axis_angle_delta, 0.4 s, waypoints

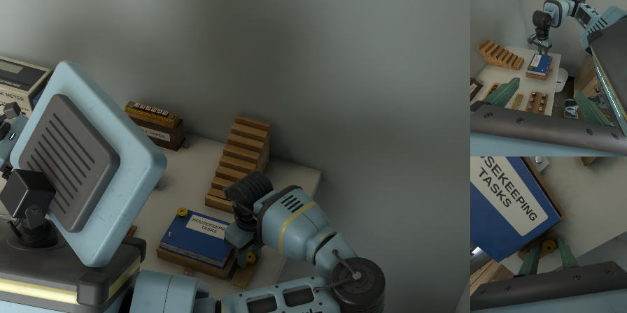R 399 -335 24, -2 0 -100, 84 -55 -1, 36. L 365 61 255, -2 -84 -54, -98 11 -14, 110. Base. Camera -530 -492 1295, 69 14 -71, 20 -98 0

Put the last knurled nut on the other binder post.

right position: 0.1 0.0 0.0; rotation: 0.47 -0.81 -0.35 0.1; gripper: 0.0
left position: -0.1 0.0 0.0; rotation: 0.56 0.37 -0.74 0.1
base: 0.0 0.0 0.0
